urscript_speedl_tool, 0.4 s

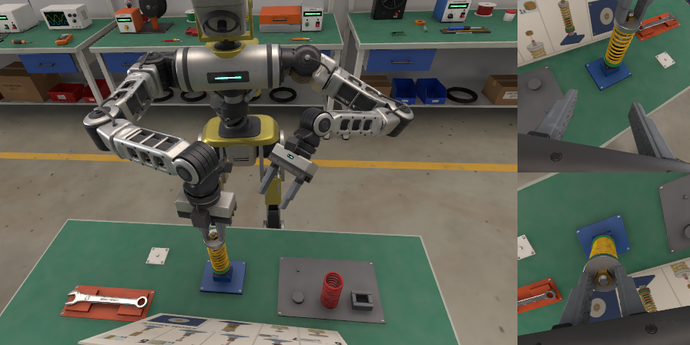R -127 547 403, 0 100 0, 98 1 -21, 27. L 10 546 508, -52 69 -51, -70 0 72, 62. Base. Camera 740, -3 67 74, 100 5 0

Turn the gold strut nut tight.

speedl(in_tool([0.000, 0.000, 0.000, -0.01, 0.01, -0.85]), a=5) # right
rq_move(192) # right
speedl(in_tool([0.000, 0.000, 0.000, 0.00, 0.00, 0.00]), a=5) # left
rq_move(112) # left
set_base([0.000, 0.000, 0.000])
